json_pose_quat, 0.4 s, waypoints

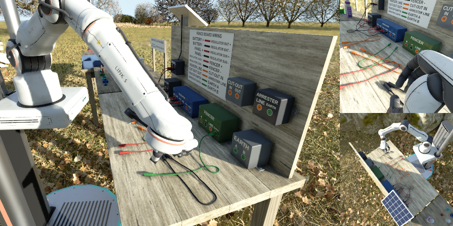R 534 -221 75, -29 35 -89, 62 78 11, 8, tips 24 45 154, 25 88 156, 9 62 105, -14 57 94, -30 55 85. Base. Camera 520 -806 495, 6 91 -42, 100 -7 0
{"arm": {"position": [0.534, -0.221, 0.075], "rotation": [0.201, -0.307, -0.922, -0.124], "gripper": 0.008, "thumb": [0.024, 0.045, 0.154], "index": [0.025, 0.088, 0.156], "middle": [0.009, 0.062, 0.105], "ring": [-0.014, 0.057, 0.094], "little": [-0.030, 0.055, 0.085]}, "base": [0.000, 0.000, 0.000]}

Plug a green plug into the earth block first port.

{"arm": {"position": [0.539, -0.246, 0.045], "rotation": [0.218, -0.098, -0.971, -0.025], "gripper": 0.009}}
